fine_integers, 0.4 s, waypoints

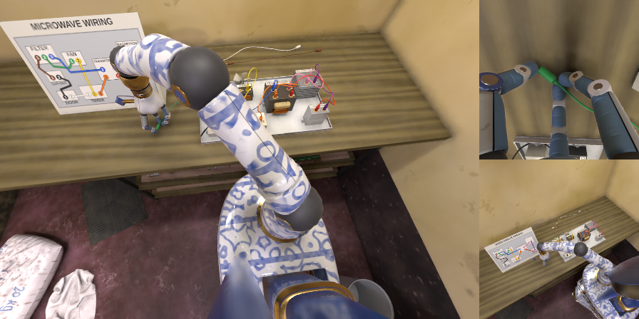R 453 396 865, -6 3 -100, 84 -53 -7, 21, tips 0 -38 148, 7 4 146, -7 4 147. Base. Head -7 66. Camera -1 144 1455, 41 -5 -91, -12 -99 0
45250,39639,86534,-27032,-14876,571,2069,0,-3815,14769,725,410,14636,-749,412,14677,0,0,0,-1205,11495

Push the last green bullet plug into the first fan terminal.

45541,39481,86634,-23513,-12831,3422,2022,0,-3914,14687,653,393,14667,-544,383,14665,-3,6,2,-1205,11488
